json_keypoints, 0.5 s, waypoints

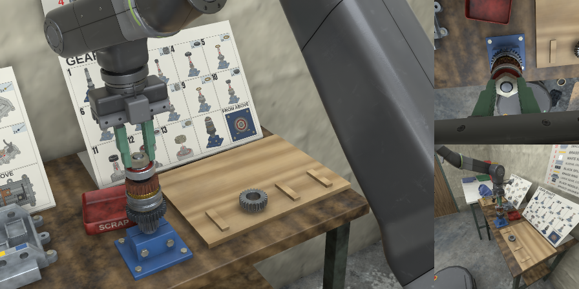R 677 86 205, 0 0 -100, -5 -100 0, 29. Camera 4 316 614, 76 -42 -50, -52 -85 -6
{"arm": {"points": [676.9, 86.0, 324.5, 677.9, 110.5, 204.5, 675.6, 61.4, 204.5]}}

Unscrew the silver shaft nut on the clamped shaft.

{"arm": {"points": [677.3, 86.1, 324.6, 678.5, 117.1, 204.6, 675.6, 55.0, 204.6]}}
